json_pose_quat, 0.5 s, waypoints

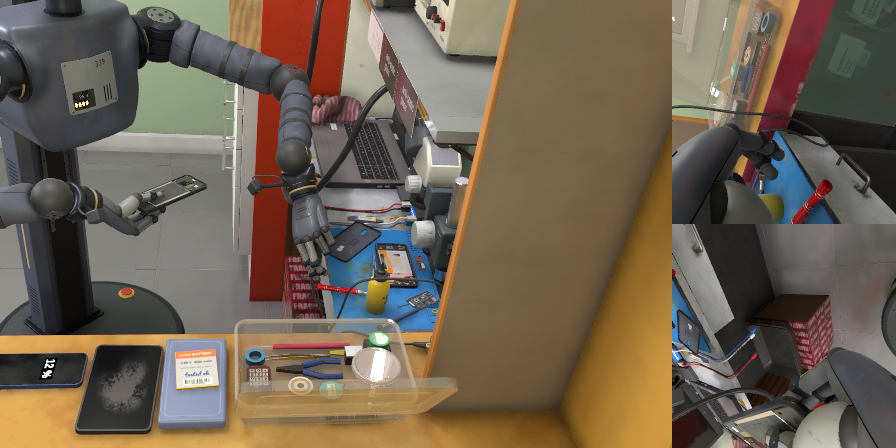R 394 -52 921, 7 99 16, 19 14 -97, 1, tips 15 37 124, 21 53 125, 4 53 126, -12 51 120, -27 49 109. L 683 123 832, 42 27 -87, -54 84 0, 81, tips 18 4 125, 19 -100 125, 5 -84 124, -10 -41 66, -21 -39 59. Camera 1371 -853 1711, -47 69 -55, 78 61 10
{"right": {"position": [0.394, -0.052, 0.921], "rotation": [0.754, -0.649, -0.033, -0.094], "gripper": 0.001, "thumb": [0.015, 0.037, 0.124], "index": [0.021, 0.053, 0.125], "middle": [0.004, 0.053, 0.126], "ring": [-0.012, 0.051, 0.120], "little": [-0.027, 0.049, 0.109]}, "left": {"position": [0.683, 0.123, 0.832], "rotation": [0.248, -0.273, 0.927, 0.072], "gripper": 0.081, "thumb": [0.018, 0.004, 0.125], "index": [0.019, -0.100, 0.125], "middle": [0.005, -0.084, 0.124], "ring": [-0.010, -0.041, 0.066], "little": [-0.021, -0.039, 0.059]}}

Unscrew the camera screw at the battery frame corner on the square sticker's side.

{"right": {"rotation": [0.755, -0.648, -0.033, -0.094], "gripper": 0.000, "thumb": [0.019, 0.066, 0.110], "index": [0.019, 0.033, 0.116], "middle": [0.005, 0.048, 0.123], "ring": [-0.011, 0.048, 0.118]}, "left": {"position": [0.682, 0.122, 0.832], "rotation": [0.257, -0.273, 0.924, 0.073], "gripper": 0.086, "thumb": [0.015, -0.001, 0.124], "index": [0.023, -0.093, 0.125], "middle": [0.006, -0.094, 0.125], "ring": [-0.010, -0.040, 0.065], "little": [-0.022, -0.039, 0.059]}}
